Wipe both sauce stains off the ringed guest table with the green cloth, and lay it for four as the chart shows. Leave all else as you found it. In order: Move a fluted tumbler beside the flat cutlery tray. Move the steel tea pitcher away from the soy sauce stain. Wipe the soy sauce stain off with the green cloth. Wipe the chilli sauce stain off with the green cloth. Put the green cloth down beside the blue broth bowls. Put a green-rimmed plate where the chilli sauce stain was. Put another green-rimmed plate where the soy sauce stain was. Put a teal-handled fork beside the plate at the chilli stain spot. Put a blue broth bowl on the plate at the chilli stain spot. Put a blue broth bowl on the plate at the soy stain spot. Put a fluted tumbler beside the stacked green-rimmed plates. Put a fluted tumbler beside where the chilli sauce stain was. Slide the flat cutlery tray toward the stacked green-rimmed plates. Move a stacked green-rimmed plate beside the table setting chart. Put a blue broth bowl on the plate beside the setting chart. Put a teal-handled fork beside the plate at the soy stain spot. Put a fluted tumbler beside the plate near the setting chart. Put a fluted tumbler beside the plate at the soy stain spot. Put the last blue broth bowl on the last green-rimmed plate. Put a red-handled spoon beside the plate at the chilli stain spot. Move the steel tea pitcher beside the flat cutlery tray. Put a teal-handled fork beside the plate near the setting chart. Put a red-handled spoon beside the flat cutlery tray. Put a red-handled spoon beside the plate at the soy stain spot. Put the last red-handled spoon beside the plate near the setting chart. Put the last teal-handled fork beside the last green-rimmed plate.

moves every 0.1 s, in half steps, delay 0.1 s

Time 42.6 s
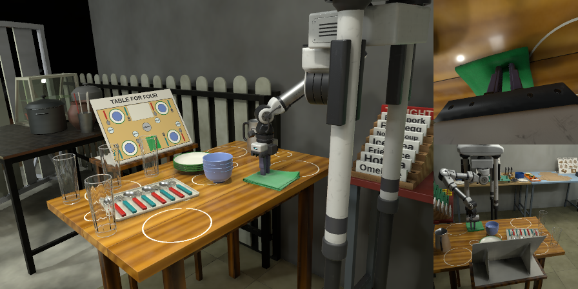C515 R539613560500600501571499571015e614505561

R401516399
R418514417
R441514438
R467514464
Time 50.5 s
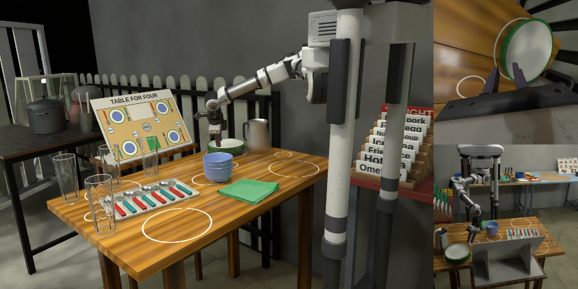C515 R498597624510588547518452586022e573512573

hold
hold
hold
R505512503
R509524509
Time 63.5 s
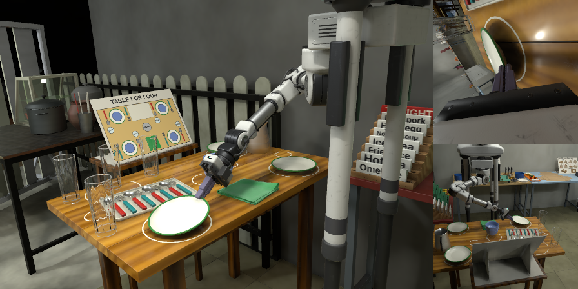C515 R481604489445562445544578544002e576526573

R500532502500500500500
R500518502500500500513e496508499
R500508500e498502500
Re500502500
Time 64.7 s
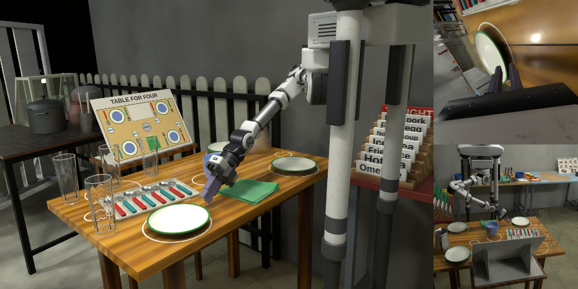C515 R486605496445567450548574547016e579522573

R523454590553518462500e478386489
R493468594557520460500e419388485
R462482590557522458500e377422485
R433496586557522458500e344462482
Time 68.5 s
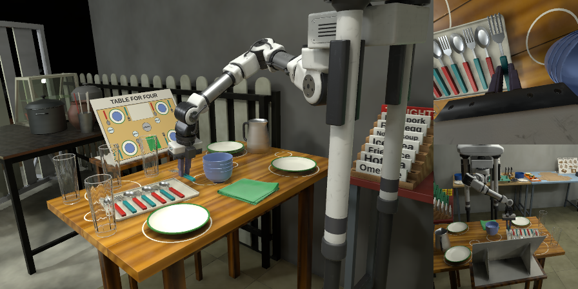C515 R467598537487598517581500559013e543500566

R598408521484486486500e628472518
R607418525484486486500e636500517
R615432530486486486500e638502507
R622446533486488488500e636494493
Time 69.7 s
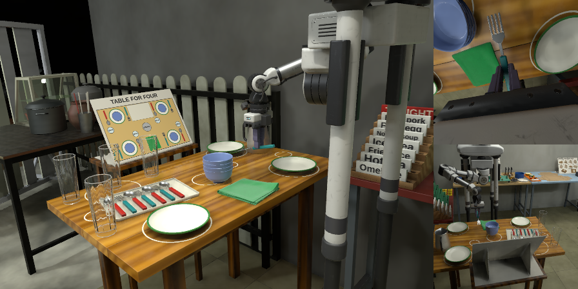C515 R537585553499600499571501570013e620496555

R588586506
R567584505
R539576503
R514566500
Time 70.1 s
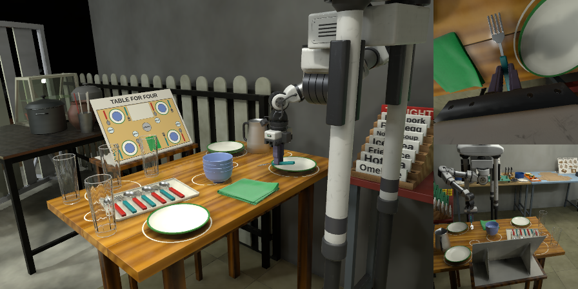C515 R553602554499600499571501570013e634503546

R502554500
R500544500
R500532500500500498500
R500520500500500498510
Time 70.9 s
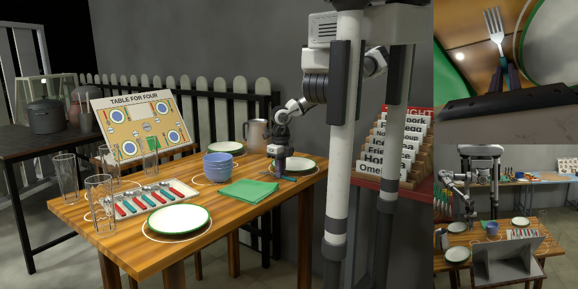C515 R554614554500600501571500571019e634512548

hold
hold
hold
hold
R500476500
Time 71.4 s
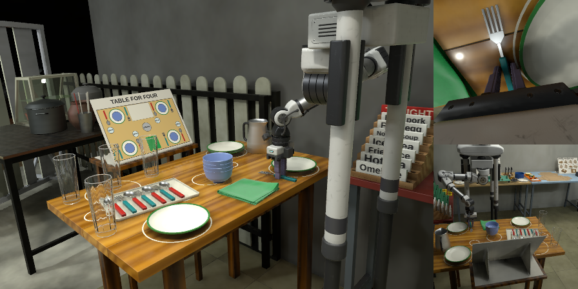C515 R554614554500600500571500571022e634512549

R494452501498500500500
R471434508495494505500
R440428517489486510500
R407426525486480512500
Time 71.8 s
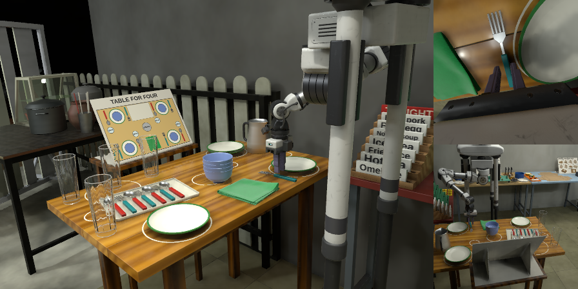C515 R552607555499600499570502571022e633507548

R385428532482476515500e442506549
R374432534478474517500e429524556
R372434534478476515500e419526558
R375438534485482510500
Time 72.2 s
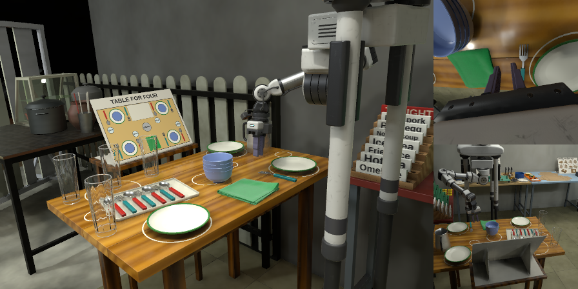C515 R531592561490599486557517580022e622507557

R383448531493490505500
R408472521496496503500
R437494511
R468506504500500502500
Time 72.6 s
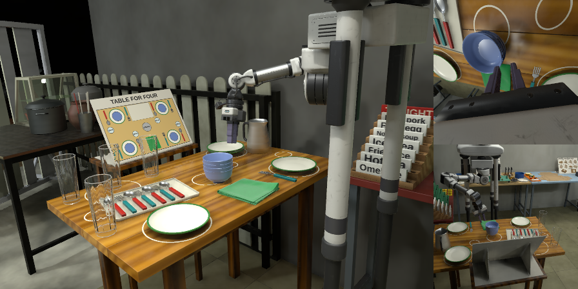C515 R508582567488597477549526583022e603508567

hold
hold
hold
hold
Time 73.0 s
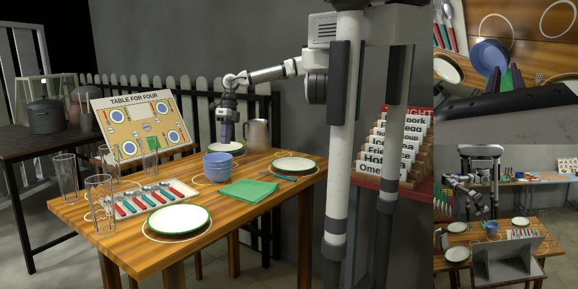C515 R504582567487597477548526583022e600509568

R497518494
R494534489
R492548485
R492546489
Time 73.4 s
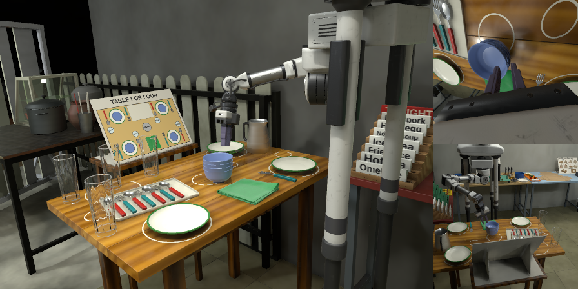C515 R503586566487597477548526583022e599511569

R495534491
R497518496
R500508498
hold
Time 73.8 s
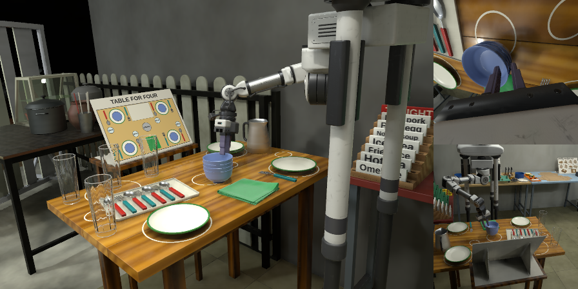C515 R502593564487597477548526584022e598514569

hold
R500500500500500500478
hold
hold
hold
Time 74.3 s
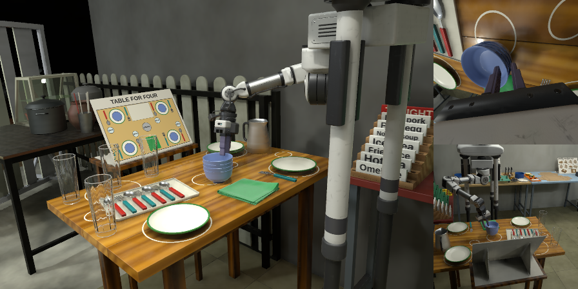C515 R502593564487597477548526584018e598514569

hold
hold
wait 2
R500482500
R500462500
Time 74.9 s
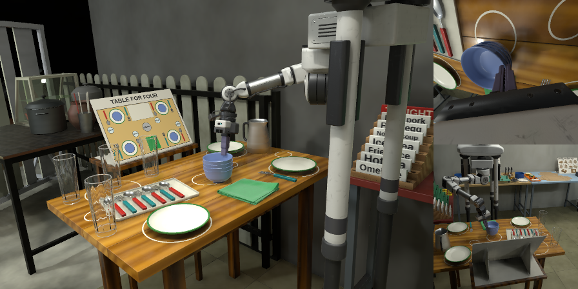C515 R502593564487596477548526583001e598514569

R500444500
R504438501500498500500
R521440505500482500500
R546448514500462500500
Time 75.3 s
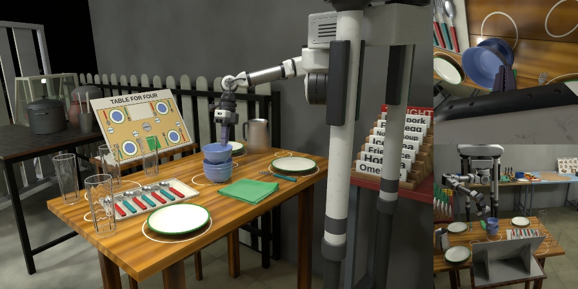C515 R503582564487597477547526584001e599509569

R578462523500436500500
R603476532500414500500
R618500536500398498500
R620520538500392498500
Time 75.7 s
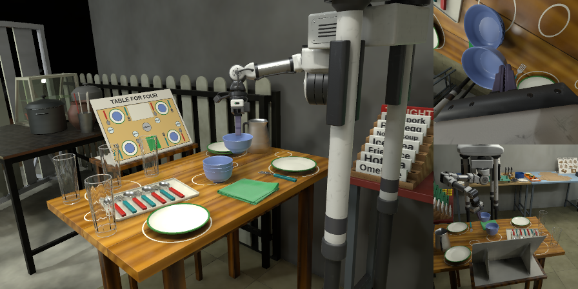C515 R520575570499597474502526597001e607507565

R616538536500388498500
R612546537500386500500
R611554539500390498500
R609560539500398498500
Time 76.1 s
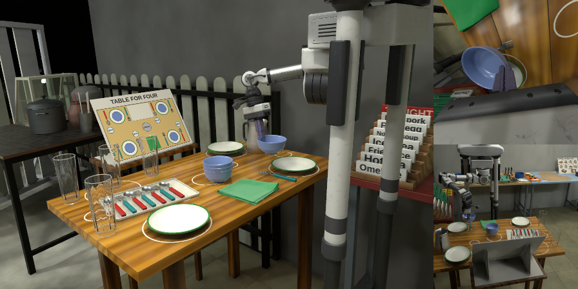C515 R543582577517597481433525570001e617511561

R590562534500416498500
R566562525500440500500
R534558513500468500500
R513552504502488500500
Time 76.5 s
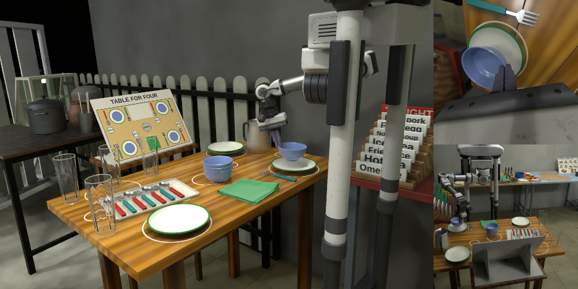C515 R559595583524597492407526527001e626514556

R500536500
R500520500500500500519
hold
R500504500
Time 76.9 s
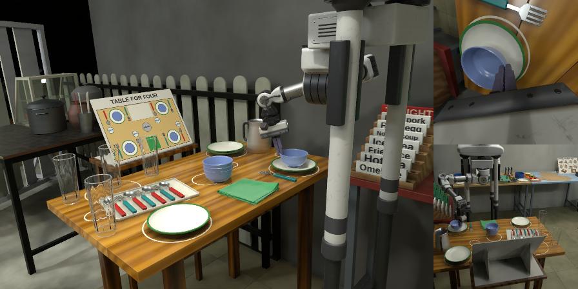C515 R560601583525597493407526525001e626518556

hold
hold
hold
hold
hold
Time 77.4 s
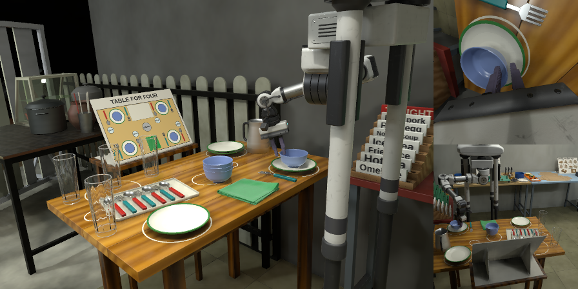C515 R560601583525597493407526525020e626518556

R494478501
R486456500
R462438487503498504500e491476505
R439436468504494512504e489480506
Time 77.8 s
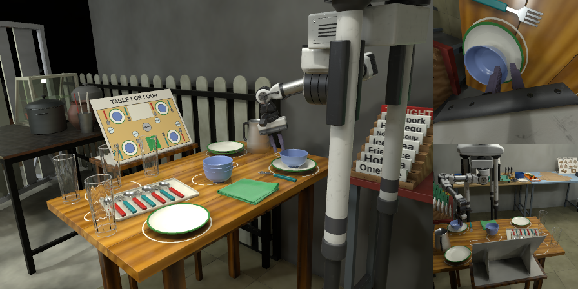C515 R558596583524597493407525525020e625516556

R410438448505488523500e491492505
R391446433507482533500e495506505
R378460422508478541500
R375476417506478546500
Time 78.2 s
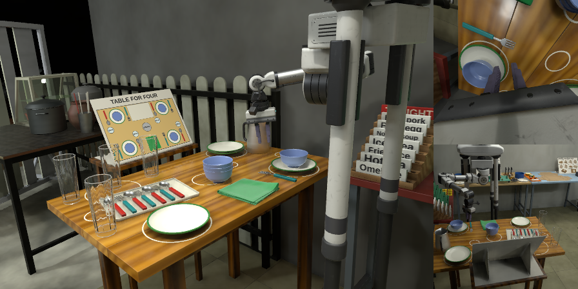C515 R539584572507600499402507517024e624514557

R379492418504478544500
R390506423501482538500
R417518443500486528500
R447526465499492518500
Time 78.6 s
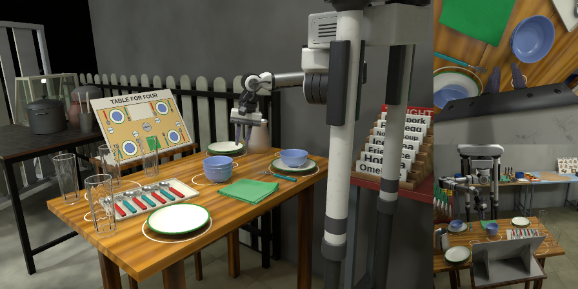C515 R516583556480598501402480503024e619521560

R474520486
hold
hold
R500500500
hold
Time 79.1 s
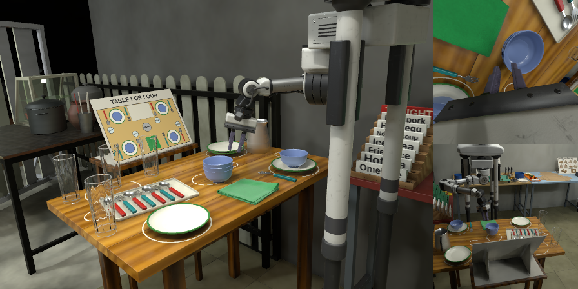C515 R511586553474597500403474501024e617526562

hold
R494518501
R490534501e490526503
R486546502
R488544502
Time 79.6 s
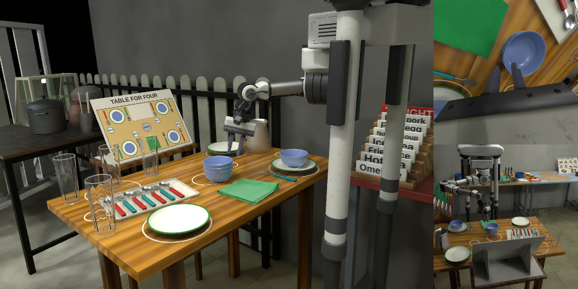C515 R510590553474597500403474501024e615528562

R492532501
R496518499
R498508500
hold
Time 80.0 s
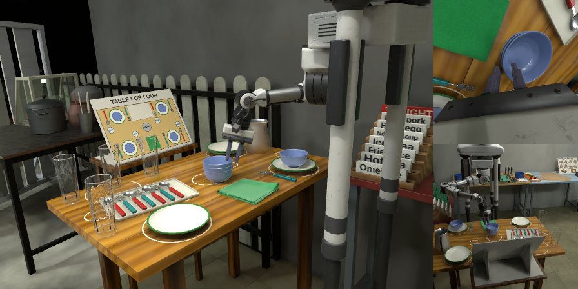C515 R508596553474597500403474501024e613532563

hold
R500500500500500500476
hold
hold
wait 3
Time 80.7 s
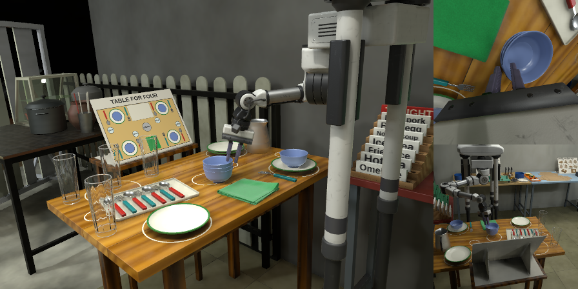C515 R508596553474597500403474501013e613532563

hold
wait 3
R500482500
R500464500
R500448500
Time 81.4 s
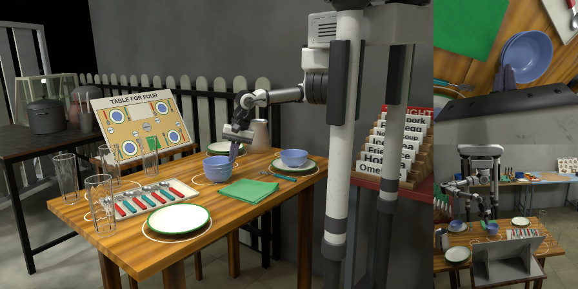C515 R508595553474597500403474501001e613532563

R497442496500498502500
R487442480500492500500
R474448457500482500500
R455460428500464500500
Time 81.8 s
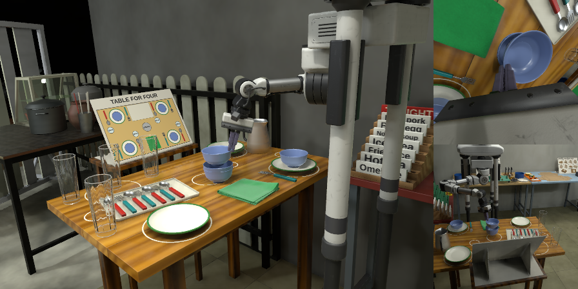C515 R508584552474597499403474499001e613526564

R442472405500446500500e418494534
R432484390500432500500e390504536
R431496384500424500500
R433510382500420500500
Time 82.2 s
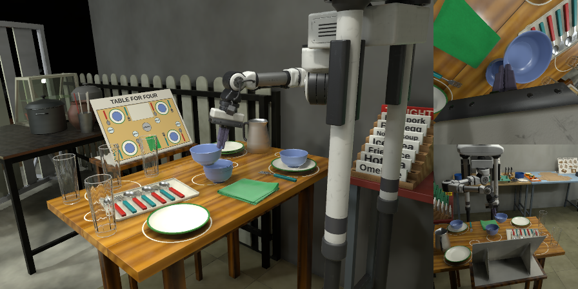C515 R497578535476597491409474467001e596523570

R435522384500420502500
R435530386498422502500
R436536388498426500500
R436540392500434500500
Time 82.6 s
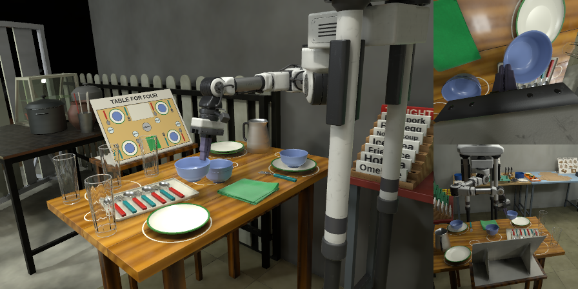C515 R484581511484597480441474423001e569526573

R439544398500446500500
R449550414500468502500
R463554437e431536471
R479552467498498502500
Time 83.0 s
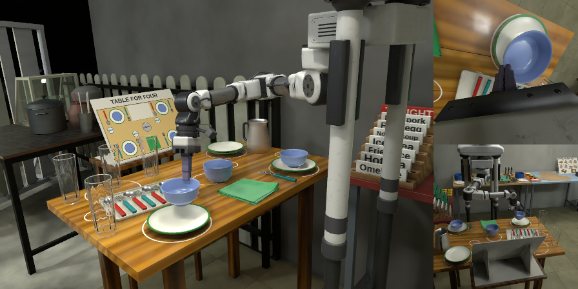C515 R472590491494597475474475407001e541530567

R492548489
R498534502
R500518502500502500519
R500506500
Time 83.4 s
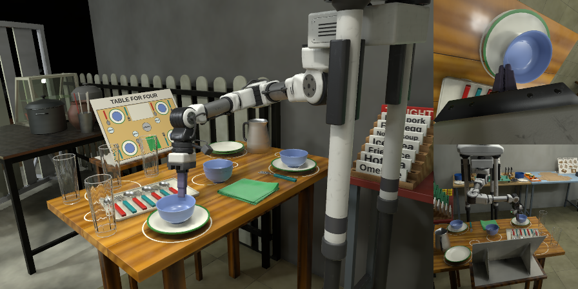C515 R469600486493596475475474407001e537536565

hold
hold
hold
hold
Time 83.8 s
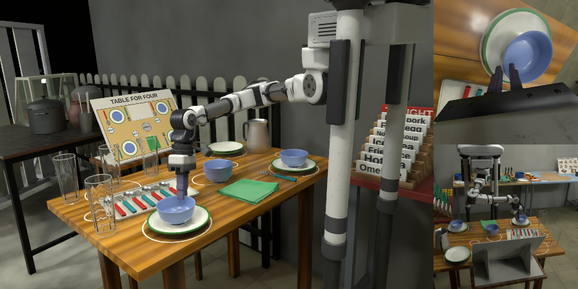C515 R469601486493597475475474407020e537537565

hold
hold
R503482506
R500460512
R484444529
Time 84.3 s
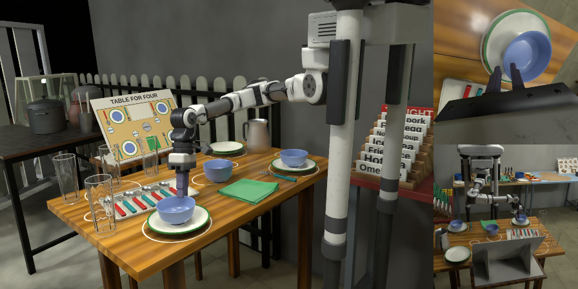C515 R469599487493597475475474407020e538536565

R464440544502500500540
R436444562502504502540
R414448575507510503540
R399454583511518507540
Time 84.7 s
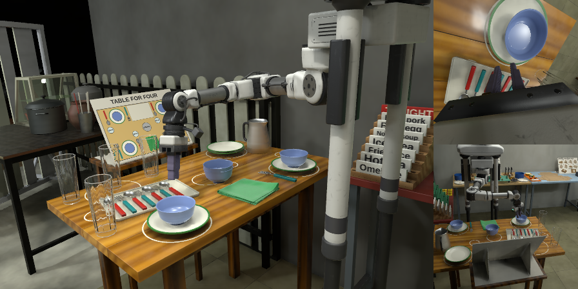C515 R460587497492597476473475407020e537529566

R395456584515524508540
R393458586518528510540e459466480
R393460588520530511540e452468474
R394462590522532511530
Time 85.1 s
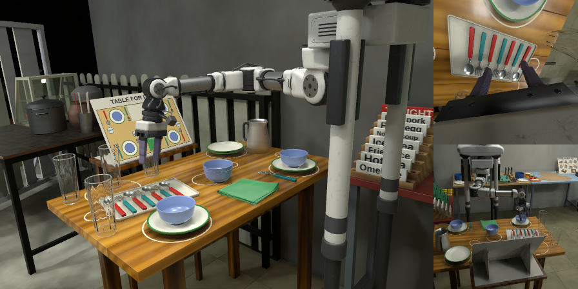C515 R439578514484598488459482411070e530522563

R395462590523534509500
R395462590523532507500
R395462588523530507500
R401470585521528505500
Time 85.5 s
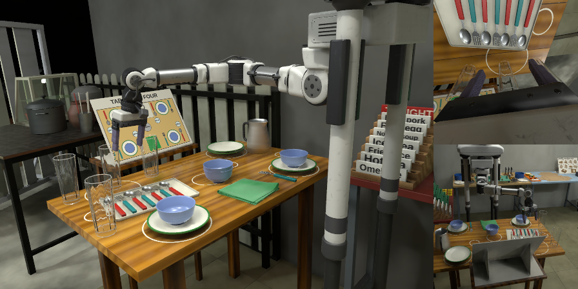C515 R417570532478597507441493420093e519515555

R410478577519524505500
R432494560512516502500
R453506541508508503500
R477510521506504501500
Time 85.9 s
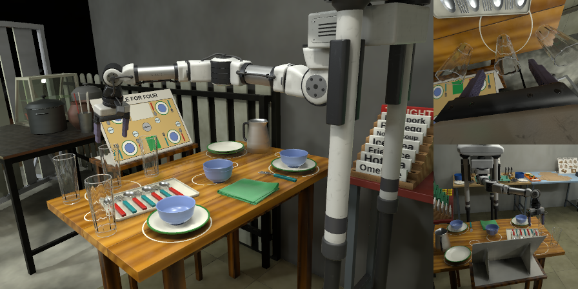C515 R401567546479596520430499429093e505512543

hold
hold
hold
hold
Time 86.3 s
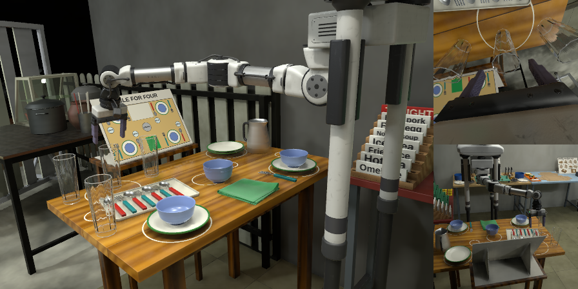C515 R399568547478595522429500429093e502513539

R495522505
R489544510
R486564512
R486566514
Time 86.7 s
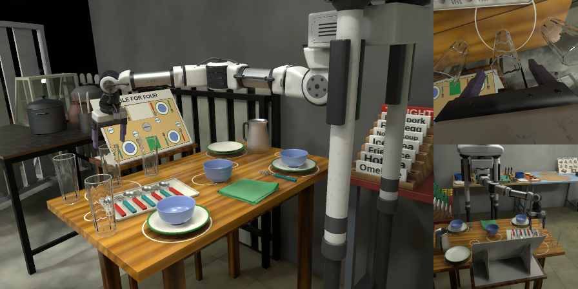C515 R398573549479595522429500430093e502515539

R488562512
R490552512
R493534507
R497518505
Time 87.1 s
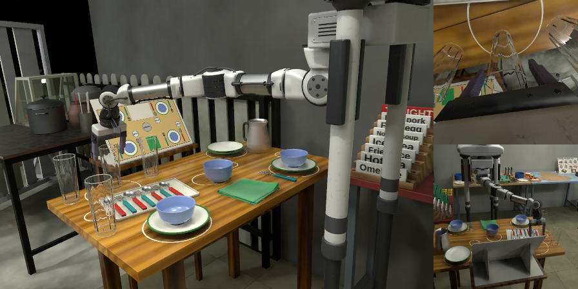C515 R396585551478595522429500429093e499522535

R498506502
hold
hold
R500500500500500500464
hold
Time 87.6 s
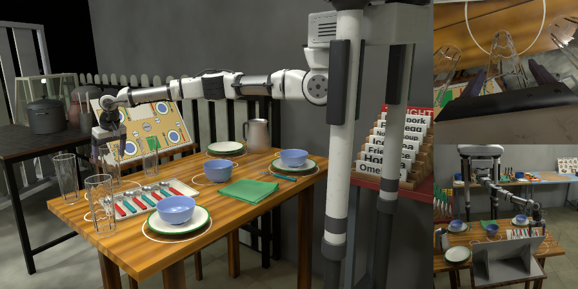C515 R395587552478595522429500429093e498523534

hold
hold
hold
hold
hold
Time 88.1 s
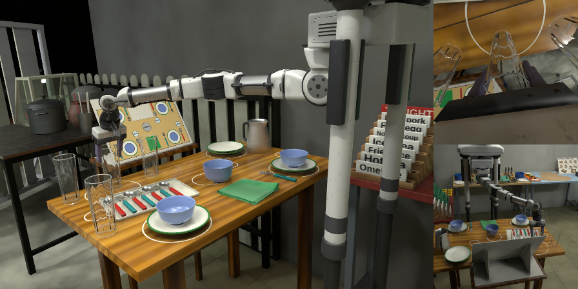C515 R395587552478595522429500429069e498523534

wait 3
R504480499
R514462500500502500500
R547448503500508502500
R586450508498518500500
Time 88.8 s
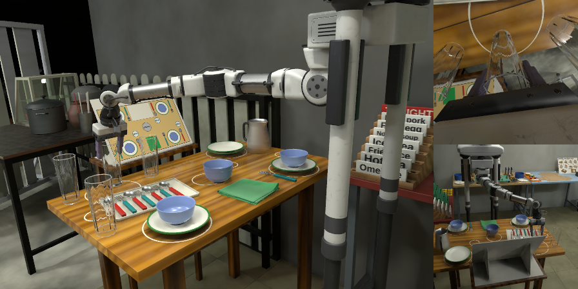C515 R399581551478595523428500431069e502519540

R619454515498530500500
R634460519498540500500e599466587
R641468525500550498500e603472574
R642472532500554498500
